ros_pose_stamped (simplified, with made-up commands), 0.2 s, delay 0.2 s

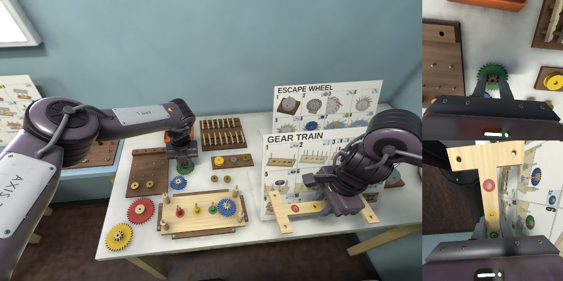R 319 -334 143, -1 0 -100, 100 0 -1, 29. L 578 50 21, 0 0 -100, 0 -100 0, 27. Base. Head -6 49. Camera 134 -11 669, 65 -7 -75, -10 -99 0
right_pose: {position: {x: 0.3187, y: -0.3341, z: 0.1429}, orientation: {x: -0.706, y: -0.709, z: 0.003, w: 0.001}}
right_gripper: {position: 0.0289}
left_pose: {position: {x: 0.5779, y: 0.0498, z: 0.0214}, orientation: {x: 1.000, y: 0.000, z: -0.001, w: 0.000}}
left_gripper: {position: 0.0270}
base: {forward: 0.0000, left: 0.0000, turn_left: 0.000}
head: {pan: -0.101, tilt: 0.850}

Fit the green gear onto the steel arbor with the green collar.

right_pose: {position: {x: 0.3186, y: -0.3342, z: 0.1432}, orientation: {x: -0.706, y: -0.709, z: 0.002, w: 0.001}}
right_gripper: {position: 0.0191}
left_pose: {position: {x: 0.5548, y: 0.0438, z: 0.1094}, orientation: {x: 1.000, y: 0.000, z: 0.000, w: 0.000}}
left_gripper: {position: 0.0170}
base: {forward: 0.0001, left: -0.0002, turn_left: 0.000}
